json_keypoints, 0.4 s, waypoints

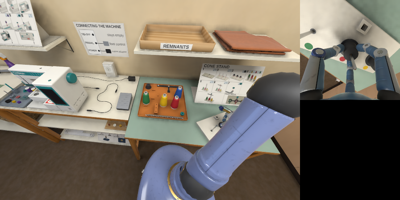R 384 -288 851, 14 0 -99, 45 -89 7, 34, tips 0 -23 146, 22 13 146, -22 13 147. Base. Camera 16 160 1469, 64 7 -77, 11 -99 0
{"arm": {"points": [367.3, -287.6, 969.4, 372.3, -263.9, 848.9, 396.5, -311.5, 852.4], "thumb": [0.0, -23.5, 146.5], "index": [21.8, 12.8, 146.4], "middle": [-21.9, 13.2, 146.7]}, "base": [0.0, 0.0, 0.000]}

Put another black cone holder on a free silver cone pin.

{"arm": {"points": [367.4, -287.2, 969.2, 369.8, -257.8, 848.2, 399.2, -317.4, 852.6], "thumb": [0.0, -32.3, 146.5], "index": [29.2, 17.6, 146.5], "middle": [-29.2, 16.8, 146.8]}}
